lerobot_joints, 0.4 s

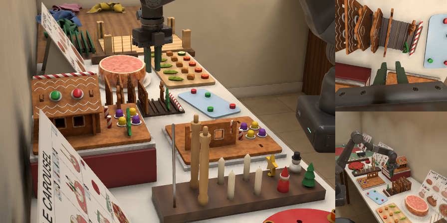R joints -6 44 67 0 70 63, 645 -1 164, 0 1 -100, -84 -54 0, 20. Torso joints 435. Base. Camera 562 1266 580, 3 -91 -40, -100 -3 0
{"j1.pos": -6.1, "j2.pos": 43.5, "j3.pos": 66.8, "j4.pos": 0.4, "j5.pos": 69.6, "j6.pos": 63.5, "grip.pos": 18, "t1.pos": 434.6, "forward.pos": 0.0, "left.pos": 0.0, "turn_left.pos": 0.0}

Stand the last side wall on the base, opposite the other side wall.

{"j1.pos": -1.1, "j2.pos": 48.7, "j3.pos": 59.2, "j4.pos": 0.3, "j5.pos": 71.8, "j6.pos": 74.4, "grip.pos": 18, "t1.pos": 434.7, "forward.pos": -0.2, "left.pos": -0.2, "turn_left.pos": 0.0}
